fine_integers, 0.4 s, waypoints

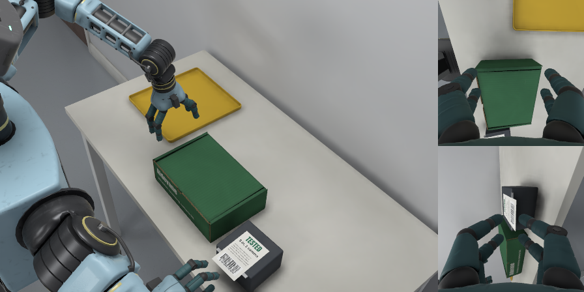R 301 -222 103, 95 8 -31, -31 -3 -95, 23, tips 19 -20 132, 19 20 131, -19 20 131, -19 -20 131. L 478 168 178, 14 0 -99, 99 0 14, 103, tips 19 59 131, 19 -60 131, -19 -59 131, -19 59 131. Base. Camera 23 -629 1020, 42 56 -72, 80 -60 1
30120,-22204,10284,-14922,13638,-9948,2303,1882,-1969,13156,1857,1954,13102,-1857,1985,13143,-1857,-2024,13147,47770,16832,17816,21527,21471,1496,10270,1860,5936,13116,1857,-5953,13099,-1857,-5947,13085,-1857,5931,13101,0,0,0

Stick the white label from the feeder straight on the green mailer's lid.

34297,-22124,8283,-15107,13855,-9738,2294,1882,-2057,13086,1857,1894,13060,-1857,1993,13138,-1857,-2018,13152,47762,16823,17819,21522,21470,1495,10239,1859,5853,13161,1857,-5945,13106,-1857,-5938,13093,-1857,5957,13172,-3,-3,0
